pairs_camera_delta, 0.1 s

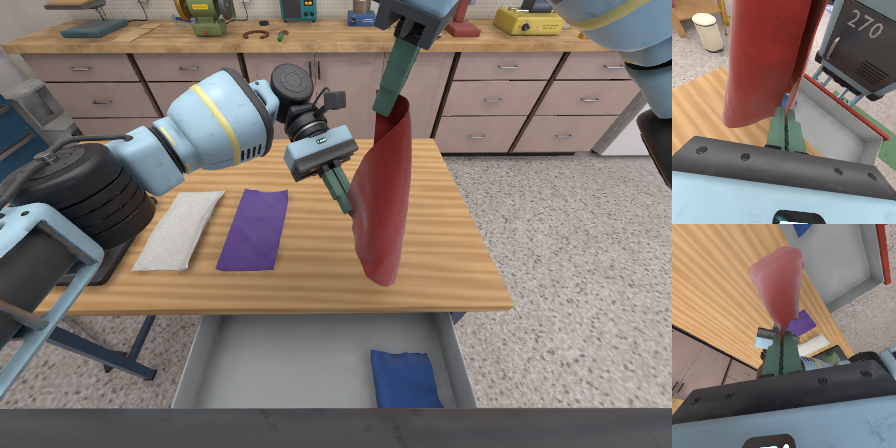R 56 -137 287, -22 56 80, -42 68 -59, 2. L 21 -33 426, 47 88 -5, -82 43 -37, 2. Base. Head 0 49. Camera 1356, 0 -66 -75

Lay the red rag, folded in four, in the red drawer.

R: position x=+3 y=-2 z=+2 rotation rx=+0.0 ry=+4.2 rz=+4.3 grip=-2 | L: position x=-4 y=-3 z=+0 rotation rx=+1.0 ry=-2.0 rz=-1.0 grip=-2 | base forward=+0 left=+0 turn_left=+0.0
